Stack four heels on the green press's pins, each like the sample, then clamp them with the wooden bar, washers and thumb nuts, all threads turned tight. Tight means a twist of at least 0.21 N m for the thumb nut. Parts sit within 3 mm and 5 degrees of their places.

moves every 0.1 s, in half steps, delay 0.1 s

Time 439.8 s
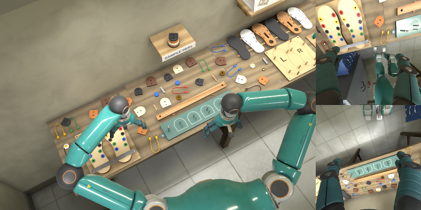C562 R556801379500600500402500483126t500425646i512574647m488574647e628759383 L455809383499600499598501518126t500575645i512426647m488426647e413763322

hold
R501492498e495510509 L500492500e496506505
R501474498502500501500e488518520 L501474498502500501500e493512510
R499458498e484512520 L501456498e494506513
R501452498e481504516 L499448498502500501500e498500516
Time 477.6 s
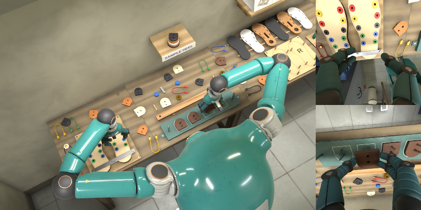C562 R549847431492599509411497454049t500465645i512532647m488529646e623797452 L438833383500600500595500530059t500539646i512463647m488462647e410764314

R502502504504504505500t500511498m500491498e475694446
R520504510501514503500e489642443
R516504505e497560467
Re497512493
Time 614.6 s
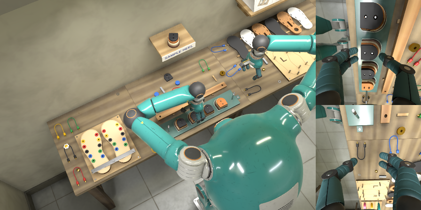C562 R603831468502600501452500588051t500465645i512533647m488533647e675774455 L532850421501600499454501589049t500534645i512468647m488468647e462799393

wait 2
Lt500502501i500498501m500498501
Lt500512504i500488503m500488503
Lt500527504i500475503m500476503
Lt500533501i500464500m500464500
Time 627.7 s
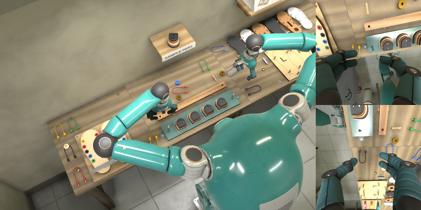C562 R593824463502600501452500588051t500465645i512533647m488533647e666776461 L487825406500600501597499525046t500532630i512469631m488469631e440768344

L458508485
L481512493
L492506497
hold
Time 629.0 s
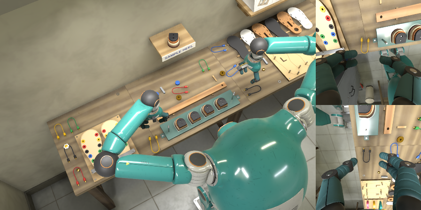C562 R597824459502600501452500588051t500465645i512533647m488533647e669776457 L482826398500600499597500524046t500532630i512469631m488469631e443767334

hold
hold
hold
hold
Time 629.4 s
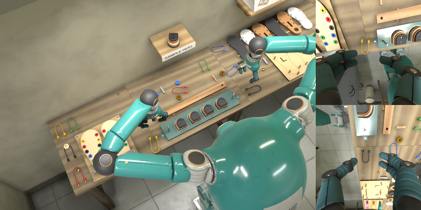C562 R596824459502600501452500588051t500465645i512533647m488533647e669776457 L482826398500600499597500524046t500532630i512469631m488469631e443768335

hold
hold
hold
Lt500501502i500498502m500499502
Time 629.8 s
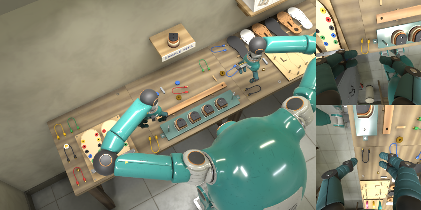C562 R596824459502600501452500588051t500465645i512533647m488533647e669776457 L481826399500600499597500524046t500532630i512469631m488469631e443768335

Lt500508509i500489510m500490510
Lt500521515i500473516m500474516
Lt500535514i500468514m500468514
Lt500530508i500472507m500472507
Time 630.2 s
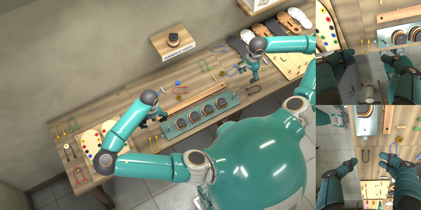C562 R596824459502600501452500588051t500465645i512533647m488533647e669776457 L481826399500600499597500524077t500546642i512451644m488452644e443768335

Lt500519502
Lt500511498i500490499m500490499
Lt500506499
hold
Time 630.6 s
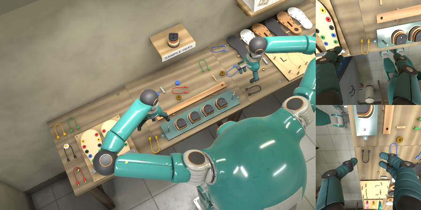C562 R596824459502600501452500588051t500465645i512533647m488533647e669776457 L481826399500600499597500524126t500573646i512428647m488428647e443768335

hold
R500492500500488500500t500501500i500499500m500499500 L500496500t500489500i500509500m500508500
R497486501500474500500t500505499i500497499m500496499 L500492500500498500500t500488500i500512500m500512500
R491488503500454500500t500503500i500497500m500497500 L500488504500490500500t500490499i500512500m500511500
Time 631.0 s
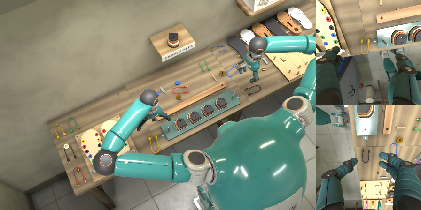C562 R596823459502600501446500584050t500466645i512533647m488533647e669775457 L481825399500600499597500525121t500570647i512431647m488431647e443767335

R483496504498434499500i500498500 L502490508500482500500t500492499i500511499m500510499
R478504505498422499500t500505500i500495500m500496500 L505502515500470500500t500493500i500511500m500511500
R475514505498418499500t500501500i500499500m500499500 L506514520500460500500t500494500i500512500m500511500
R475520505498418499500t500505499i500496499m500496499 L507522523500454500500t500494500i500512500m500512500
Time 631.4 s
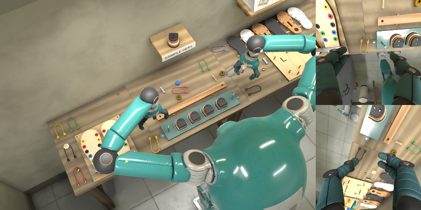C562 R592822460502600501412501547042t500470645i512529646m488529646e664779460 L482825401500600499591500541096t500559646i512446647m488445647e443768338

R472524506500418500500t500499500i500500501m500501500 L508526524500452500500t500493500i500512500m500511500
R471526505500420500500m500501500 L510526525500454500500t500493500i500512500m500511500
R468526506498418499500i500501501 L512526526500454500500t500492500i500512500m500512500
R467526507497418501500 L512526529500454500500t500491500i500512500m500512500
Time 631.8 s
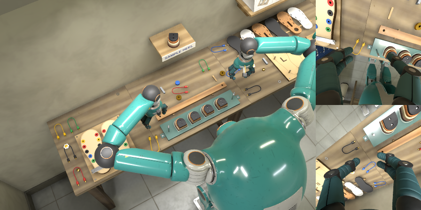C562 R586828462502600501401503488041t500471645i512529647m488529646e657785463 L484830406501600499571500571075t500551646i512460647m488458647e443772345

R467526507499418502500 L512524529500454500500t500491500i500505500m500512500
R465528506500418500500 L512522529500454500500t500491500i500505500m500505500e506510535
R465528506500418500500 L514522530500452500500t500491500i500504500m500504500e508506536
R465526506500420500500 L513520532502454501500t500488500m500502500
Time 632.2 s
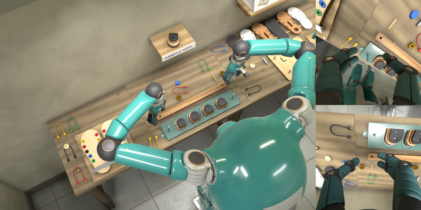C562 R579834463502600500427502432042t500470645i512529647m488529646e650790466 L487836413501600499542501591055t500541646i512468647m488469647e444775353

R465526506500420500500 L513518532502454501500t500498499m500504499
R465528506500418500500 L514518530500452500500t500496499i500505499m500506499
R466530504498418499500 L514518530500452500500i500501500m500501500
R468532506498418499500 L516518531500454500500t500494500i500503500m500502500
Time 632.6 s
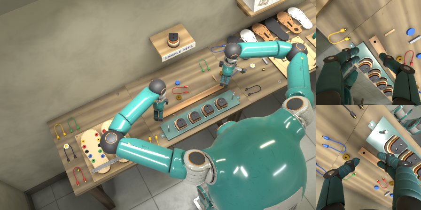C562 R571840465502600501479501402042t500470645i512529647m488529646e642794467 L490840420500600499507501600044t500534645i512472646m488473646e446778360

R471534505499422502500 L517520530500454500500t500498500i500498500m500498500
R477532502499432502500 L513524528500456500500t500498500m500498500
R485532502500444500500 L513526525500458500500i500498500
R492526502500462500500 L510528518502464501500
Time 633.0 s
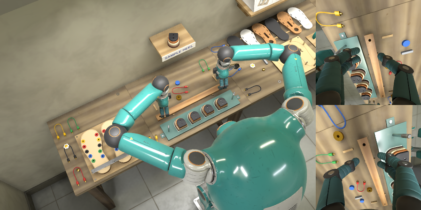C562 R565847466502600500533500406042t500470645i512529647m488529646e638798467 L493845426501600499473501596042t500531645i512472646m488472646e449781367

R497518501500478500500 L505530510502474501500
L504526505500482500500
L502518501500490500500
L500512500500494500500
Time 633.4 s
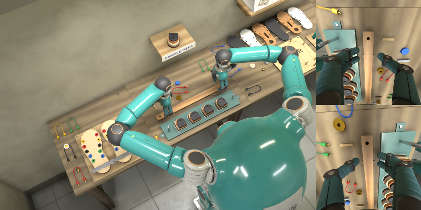C562 R565850466503600501547499412042t500470645i512529647m488529646e637798467 L494850428500600499456501590042t500530645i512471646m488471646e450785369

L500508500
hold
hold
R500500500500498500500
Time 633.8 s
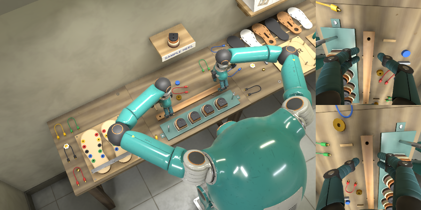C562 R565850466502600501547499412042t500470645i512529647m488529646e637798467 L494852428500600499454501589042t500530645i512471646m488471646e450785369

hold
hold
R503512502499500502500 L500512500
R504526505 L500526500500498500500
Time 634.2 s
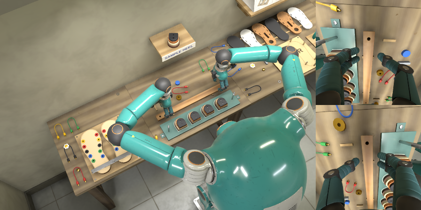C562 R565850466502600501548500412042t500470645i512529647m488529646e638799467 L494852428500600499454501589042t500530645i512471646m488471646e450786369

R504538505501500503500e509512497 L501540498
R502542501501500503500e508512495 L500544500
R501536498 L500538500
R500524500t500504500i500495499m500497500 L500526500t500496500i500504500m500504500
